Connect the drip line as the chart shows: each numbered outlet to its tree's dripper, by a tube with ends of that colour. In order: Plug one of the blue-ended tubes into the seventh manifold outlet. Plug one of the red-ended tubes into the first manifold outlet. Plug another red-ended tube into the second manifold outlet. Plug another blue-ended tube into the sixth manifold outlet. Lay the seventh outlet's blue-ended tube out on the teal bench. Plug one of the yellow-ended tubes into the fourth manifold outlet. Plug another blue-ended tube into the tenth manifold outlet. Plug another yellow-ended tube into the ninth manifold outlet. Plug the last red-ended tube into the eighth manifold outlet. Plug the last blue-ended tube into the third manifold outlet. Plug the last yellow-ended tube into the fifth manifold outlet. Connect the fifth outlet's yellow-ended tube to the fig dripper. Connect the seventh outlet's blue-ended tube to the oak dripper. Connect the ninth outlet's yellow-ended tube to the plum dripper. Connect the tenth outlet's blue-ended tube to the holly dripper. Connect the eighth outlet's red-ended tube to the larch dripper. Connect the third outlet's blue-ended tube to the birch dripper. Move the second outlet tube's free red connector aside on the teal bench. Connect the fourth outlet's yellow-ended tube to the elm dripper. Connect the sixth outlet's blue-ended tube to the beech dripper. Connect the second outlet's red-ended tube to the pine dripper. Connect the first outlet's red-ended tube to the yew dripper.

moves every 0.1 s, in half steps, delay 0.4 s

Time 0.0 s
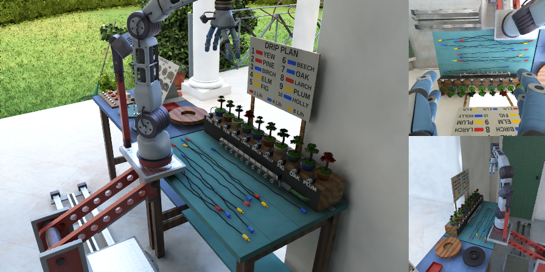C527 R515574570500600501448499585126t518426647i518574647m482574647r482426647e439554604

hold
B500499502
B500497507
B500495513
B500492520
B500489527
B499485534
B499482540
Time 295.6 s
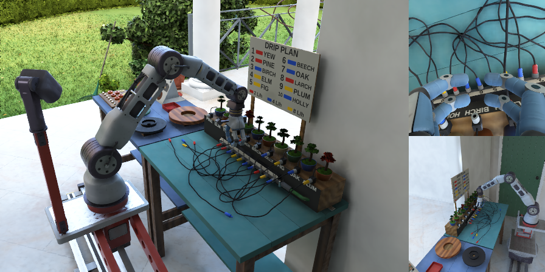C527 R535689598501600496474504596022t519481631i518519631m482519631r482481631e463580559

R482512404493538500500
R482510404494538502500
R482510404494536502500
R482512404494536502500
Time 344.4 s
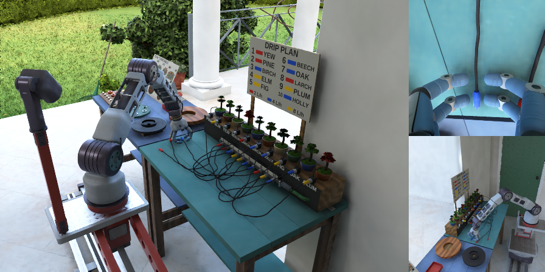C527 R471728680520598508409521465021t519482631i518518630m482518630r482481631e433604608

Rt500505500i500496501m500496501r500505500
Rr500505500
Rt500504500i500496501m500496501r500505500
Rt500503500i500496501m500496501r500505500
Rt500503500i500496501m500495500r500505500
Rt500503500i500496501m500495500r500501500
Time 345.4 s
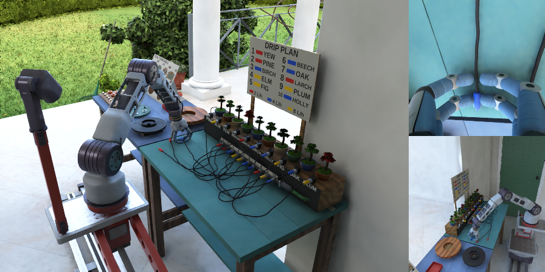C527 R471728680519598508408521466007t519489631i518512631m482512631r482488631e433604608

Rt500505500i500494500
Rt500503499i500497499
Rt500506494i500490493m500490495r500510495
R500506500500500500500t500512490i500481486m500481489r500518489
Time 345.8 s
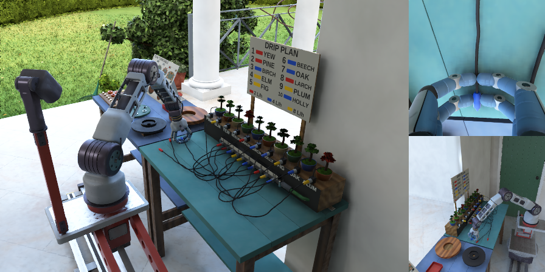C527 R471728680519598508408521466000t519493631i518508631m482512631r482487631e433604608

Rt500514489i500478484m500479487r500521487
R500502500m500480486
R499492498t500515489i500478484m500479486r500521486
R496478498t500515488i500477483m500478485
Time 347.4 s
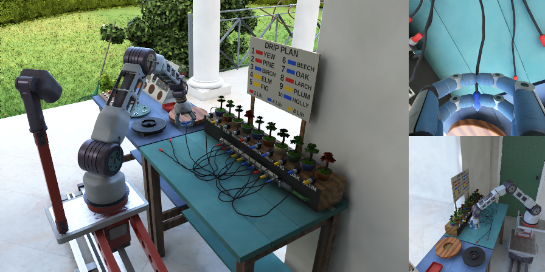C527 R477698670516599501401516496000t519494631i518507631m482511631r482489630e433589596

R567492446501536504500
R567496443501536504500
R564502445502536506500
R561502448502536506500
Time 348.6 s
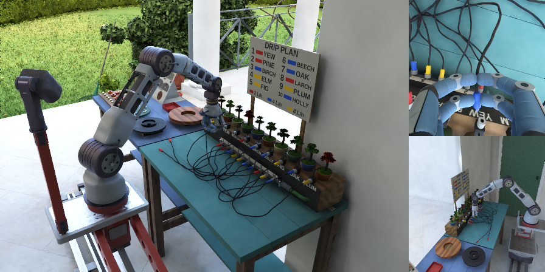C527 R512691639503600497428504569000t519494631i518507631m482511631r482489630e453585580

R535520504501512502500
R526514508
R513508508
hold
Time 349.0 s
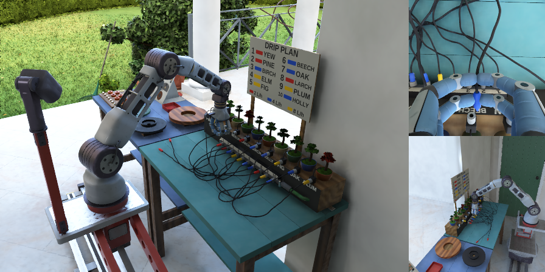C527 R521694634500600500445500584000t519494631i518507631m482511631r482489630e458587577

hold
hold
R505504504
R512506506500498500500
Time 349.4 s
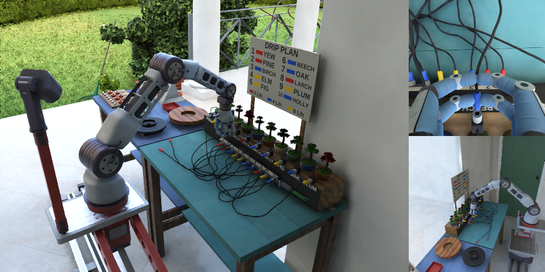C527 R525696635500600500448500586000t519494631i518507631m482511631r482489630e462592578

R515508507
R513504508
R510504507
R508504504
R505502504
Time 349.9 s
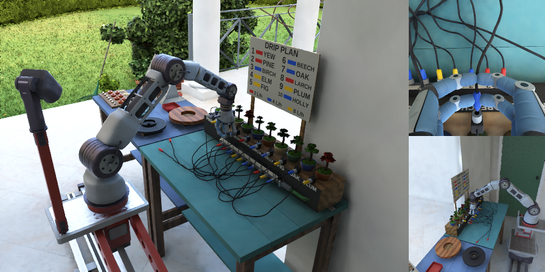C527 R527697636500600500448500585000t519494631i518507631m482511631r482489630e463593579

hold
hold
R506500505
R510498507
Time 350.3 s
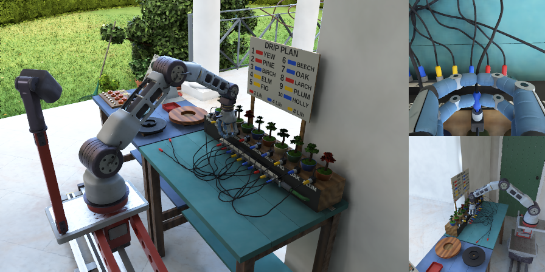C527 R529698637500600500448500585000t519494631i518507631m482510630r482489630e465595580

R513498508
R514498509
hold
hold
R506500505
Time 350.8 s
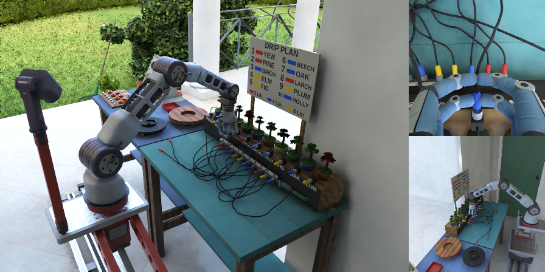C527 R529698637500600500448500585000t519494631i518507631m482510630r482489630e465596580

hold
hold
R501500502
R497500500
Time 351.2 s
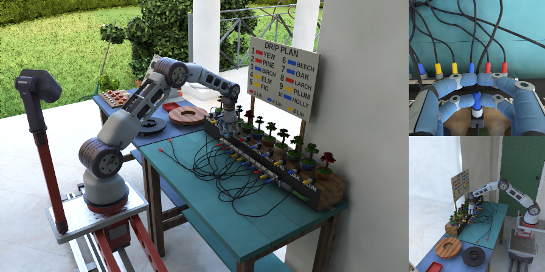C527 R530698638500600500448500585000t519494631i518507631m482510630r482489630e466597581

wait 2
Rm500478484
Rt500510492i500484488m500484489r500517490
Rt500498497i500499496m500497496r500504497
Rt500489500i500510500m500507500r500494500
Rt500488500i500512500m500509500r500492500
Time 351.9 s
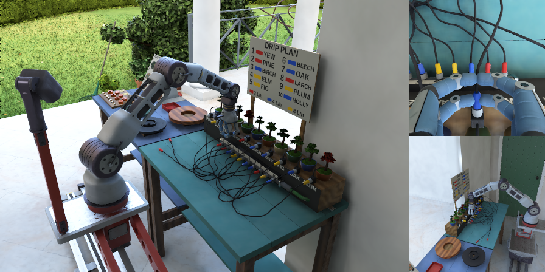C527 R530698638500600500448500585000t519494631i518507631m482510630r482489630e466596581

Rt500489501i500512501m500509501r500492501
Rt500496500i500506501m500505501
Ri500502500m500501500r500499500
R499498498
R498488497t500501500i500499500m500499500r500501500
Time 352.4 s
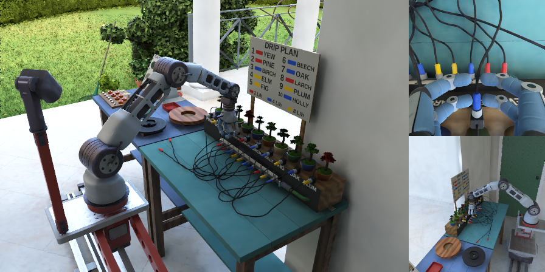C527 R530698638500600500448500585017t519483631i518516630m482517630r482483630e465596581

R493474498
R481456494499494498500
R464450489499486498500
R447470489499476498500
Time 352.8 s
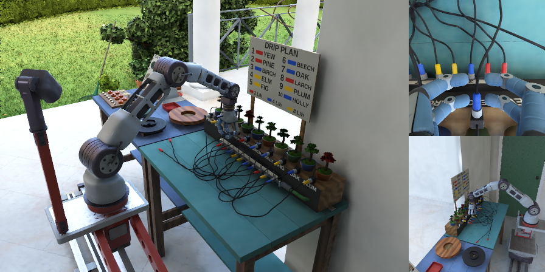C527 R530697637500600500448500585022t519481630i518519630m482519630r482481630e465596580

R438500491496468498500
R434516491496464498500
R432516493496462498500
R431514494498462497500
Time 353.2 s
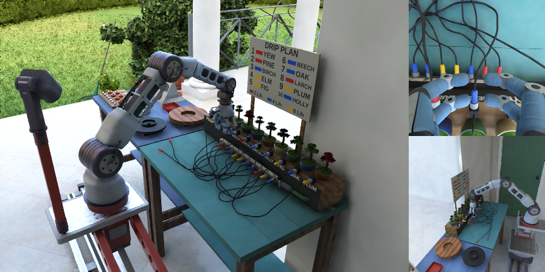C527 R524689636501600500442501581021t519481630i518518630m482519630r482481630e461590578

R430516499496464495500
R430516502496464495500
R429518508498462497500
R428516511498462497500
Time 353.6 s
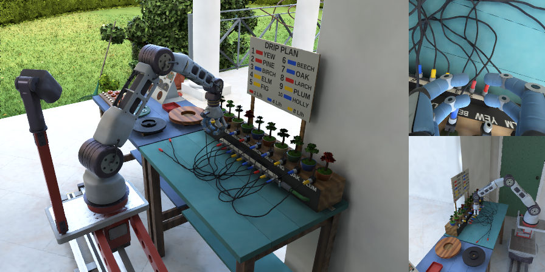C527 R510692634503600498422504563021t519481630i518518630m482519630r482481630e453583576

R426516515498464497500
R426518517498464497500
R427518519499464496500
R425516520499464496500
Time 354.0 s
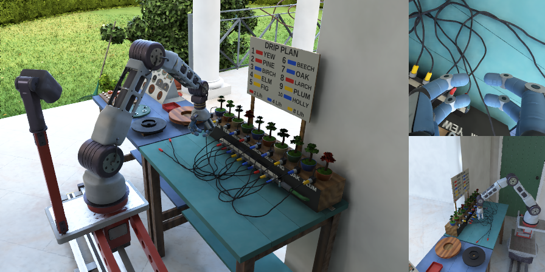C527 R495695635507600497408508539021t519482630i518518630m482519630r482481630e444578576

R425516520499464496500
R429520518500464497500
R432522515500462497500
R436524515502462496500
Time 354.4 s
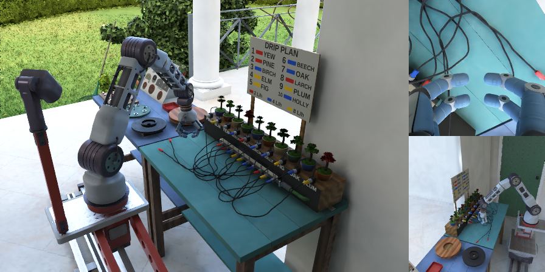C527 R480699639511599499402511513021t519482630i518518630m482519630r482481630e436576578

R439526512502464496500
R444530509502464496500
R449534508502464496500
R452538506502464496500
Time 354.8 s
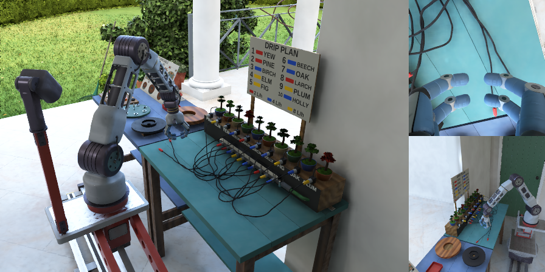C527 R465703643514599502402514486021t519482630i518518630m482519630r482481630e429575580

R455538503500464497500
R458536504500466497500
R464532504503470498500
R472524503503476498500
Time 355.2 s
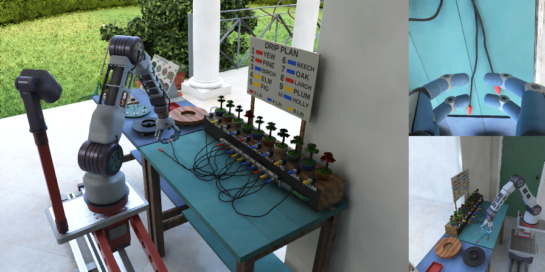C527 R453710645516598507410518461021t519482630i518518630m482519630r482481630e424575583

R484516499502486499500
R492508499500494500500
hold
hold
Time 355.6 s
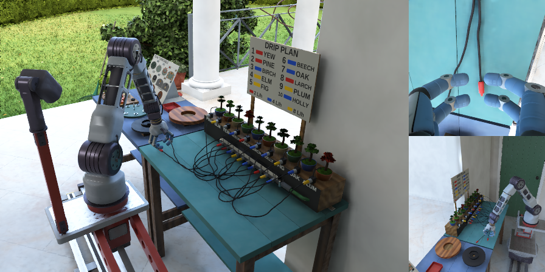C527 R445717646516598512422520441021t519482630i518518630m482519630r482481630e420577587

hold
R503510500
R504522502
R506534505500502500500
R506538505
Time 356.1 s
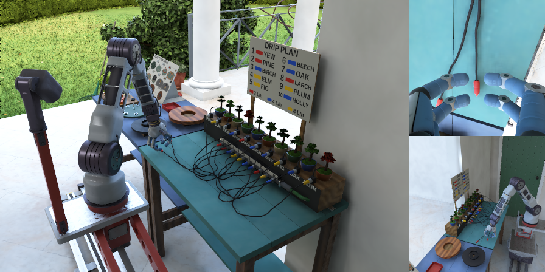C527 R444719646516598513425521438021t519482630i518518630m482519630r482481630e420578588

R505536504
R504526502
R504514502500502500500
Ri500501501
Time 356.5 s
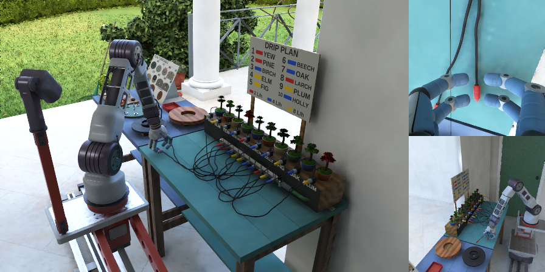C527 R445724647516598513424521438021t519482630i518518630m482519630r482481630e421581591

hold
hold
Rt500503500i500498501m500498501r500503500
Rt500505500i500496501m500496501r500505500
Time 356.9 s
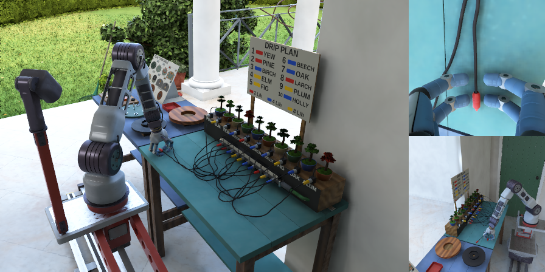C527 R445728647516598513424520439020t519482630i518517629m482518630r482481630e422584595

hold
Rt500504500i500496501m500496501r500505500
Rt500503500i500496501m500496501r500505500
Rt500503500i500496501m500496501r500505500
Rt500503500i500496500m500498500r500499500
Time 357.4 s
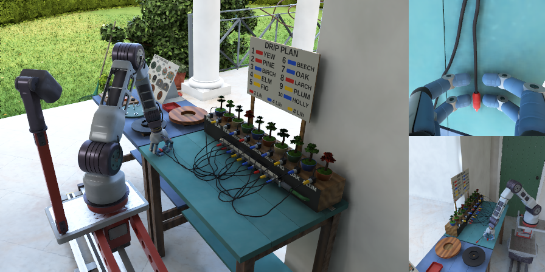C527 R445728647516598513424520439014t519485630i518515630m482515630r482484630e422584595

Rt500503500i500495500m500501500r500499500
Rt500504500i500495500
Rt500504500i500495500
Rt500504500i500495500
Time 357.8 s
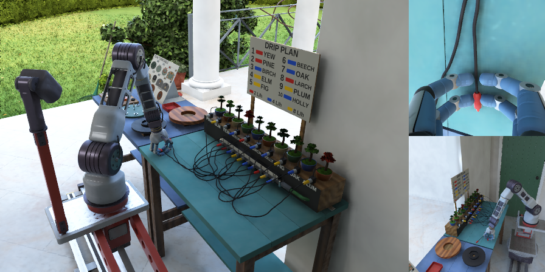C527 R445728647516598513424520439006t519489631i518511631m482512631r482488631e422584595

Rt500504500i500495500
Rt500500499i500499500
Rt500506495i500490494m500491496r500510495
Rt500512491i500482487m500482490r500518489
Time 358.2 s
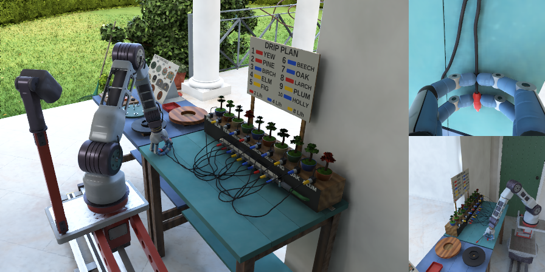C527 R445728647516598513424520439000t519492631i518508631m482513630r482487631e422584595

Rt500517487i500476481m500477484r500523484
R500498500
R499486498
R495464496
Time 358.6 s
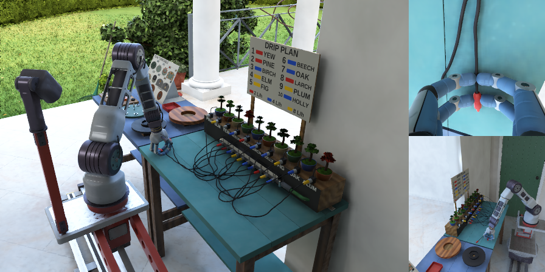C527 R445728647516598512424520439000t519492631i518507631m482512630r482489630e422584595

R492438493502502499500
R497430500500510500500
R509438508498522504500
R519452519498532504500
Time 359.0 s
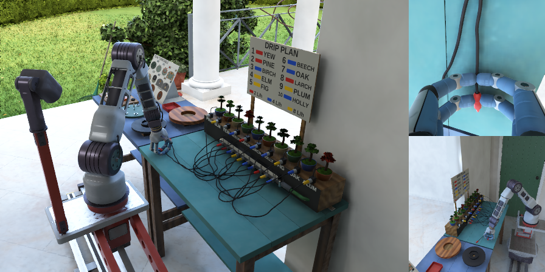C527 R445726647516598513424520439000t519493631i518507631m482512630r482489630e422584594

R523464525498536504500
R526474528498536504500
R529478526498536504500
R530478527498536504500
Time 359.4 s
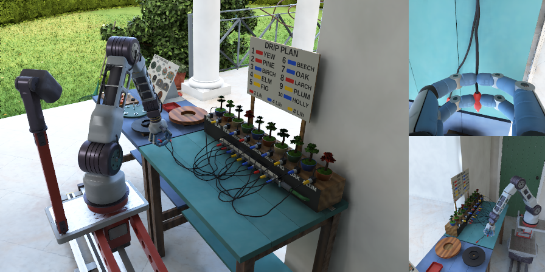C527 R446713648516598511417519448000t519493631i518507631m482512630r482489630e420576586

R531480529498538504500
R533482531498536504500
R535484534501536504500
R539486536501536504500
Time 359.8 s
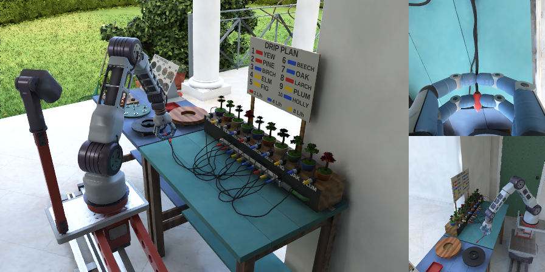C527 R451707653516599505406516471000t519493631i518507631m482512630r482489630e421577586

R541486539501536504500
R544488542501536504500
R546490543501538504500
R546490543501536504500
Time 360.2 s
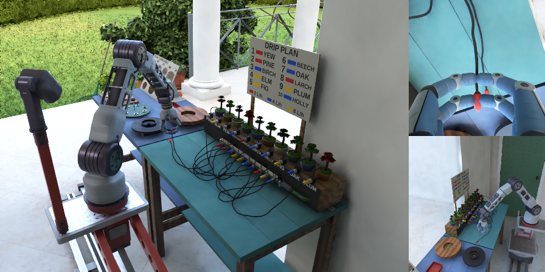C527 R458703660513599501401513498000t519493631i518507631m482512630r482489630e425581590

R544490540502536503500
R540490538502536503500
R536488536502536503500
R534488532504536505500
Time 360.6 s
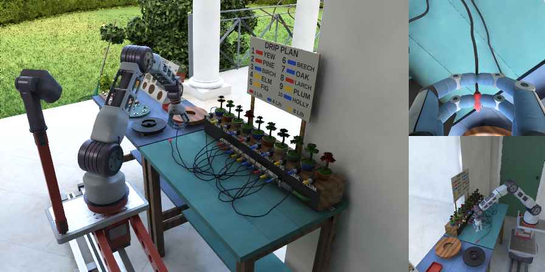C527 R468700668509600498404510525000t519494631i518507630m482512630r482489630e431587595

R531488529504536505500
R530488527502536503500
R528488524502538503500
R528488524504538502500
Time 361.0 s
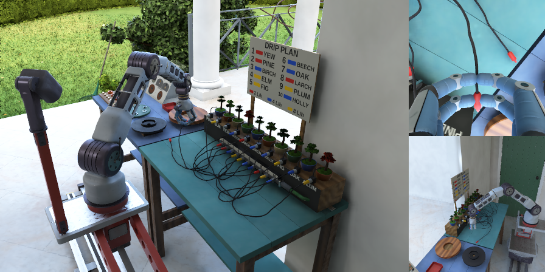C527 R476698676506600497413507549000t519494631i518507630m482512630r482489630e436595600

R526488525505536504500
R529494526505532504500
R536502528504526502500
R536510526501516502500
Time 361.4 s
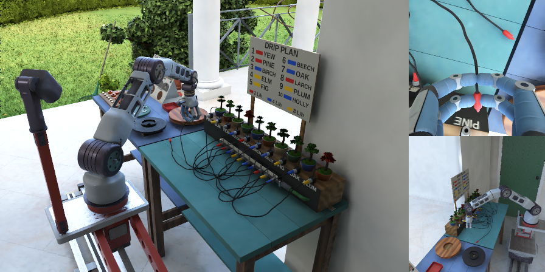C527 R482695682502600498430503571000t519494631i518507630m482512630r482489630e441601603

R530514520
R518512511500502500500
hold
hold
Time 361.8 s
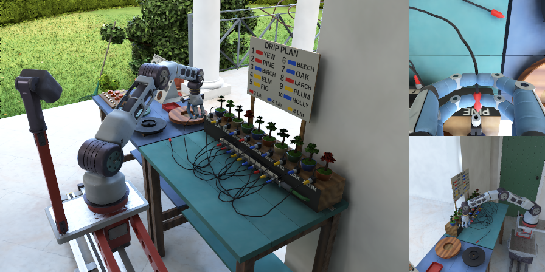C527 R489695688500600500447500585000t519494631i518507630m482512630r482489630e445608606

hold
R501500502
R504502502
R511506502
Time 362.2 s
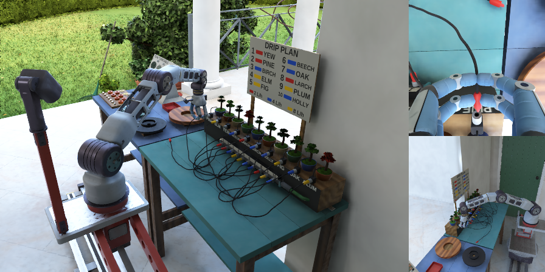C527 R492697690500600500449500586000t519494631i518507630m482512630r482489630e448615608

R515506504
R516506505
R513504508
R513500508
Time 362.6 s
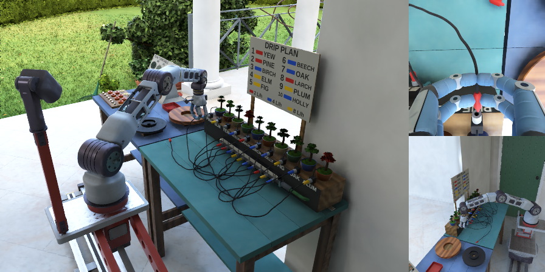C527 R493697690500600500448500586000t519494631i518507630m482512630r482489630e448616609

R513498508
R514496509
R513496508
hold
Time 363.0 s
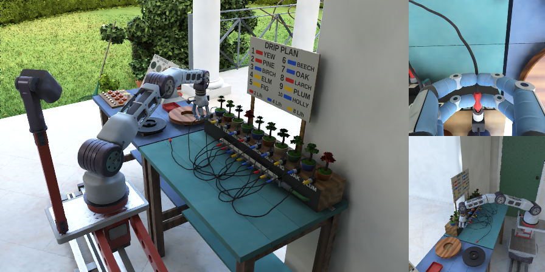C527 R496698691500600500448500586000t519494631i518507630m482512630r482489630e450620610

R505498504
hold
hold
R501498502
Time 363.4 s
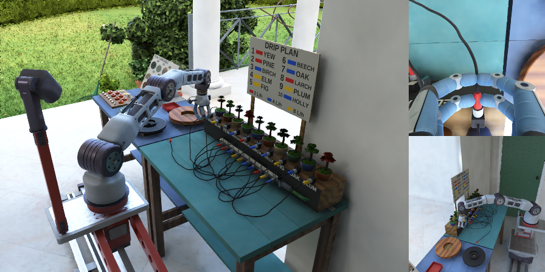C527 R498698692500600500448500586000t519494631i518507630m482512630r482489630e451624611

R499498498
hold
R499498498
Rm500477484
hold
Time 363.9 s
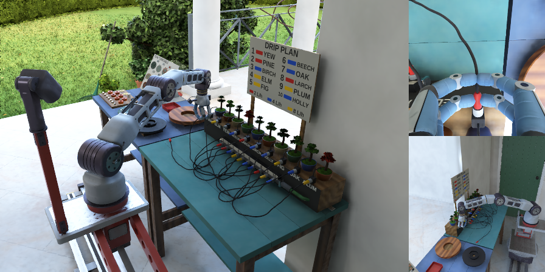C527 R498698692500600500448500586000t519494631i518507630m482512630r482489630e451624611

Ri500477482
Rt500509492i500484488m500484489r500515490
Rt500497497i500499496m500496496r500503497
Rt500489500i500510500m500506500r500493501
Rt499488500i500513500m500507500r500491501
Ri500512502m500508501r500490502
Rt500496501i500506501m500504501r500495501
Rm500501500r500499500
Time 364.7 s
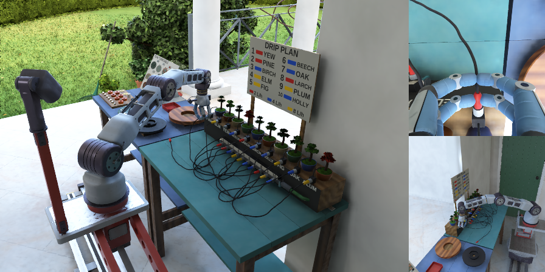C527 R498697692500600500448500586000t519492630i518507630m482512630r482490630e451623611

R500498500t500501500
R497488500i500499500
R493472498500498500500
R483456490499492498500
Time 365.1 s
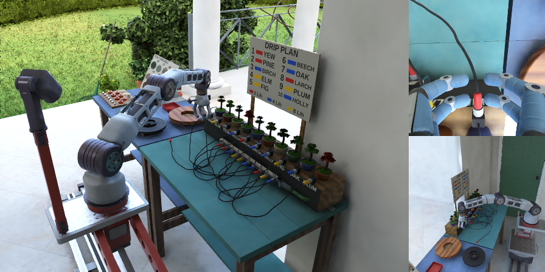C527 R497697692500600500448500586022t518481630i518519630m482519631r482480631e451623610

R472448486499484498500
R464468484496474498500
R461496484495466496500
R458510486494462495500
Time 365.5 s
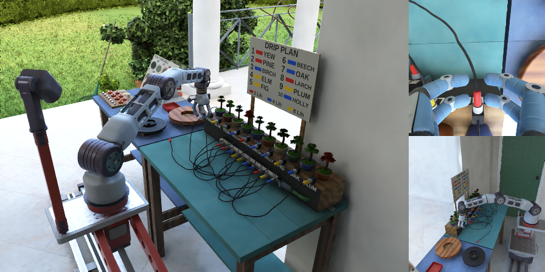C527 R497695692500600500448500585021t518482630i518518630m482519630r482481630e450621610

R455508483494462495500
R453508483495462494500
R449506481496462495500
R442504478496462495500
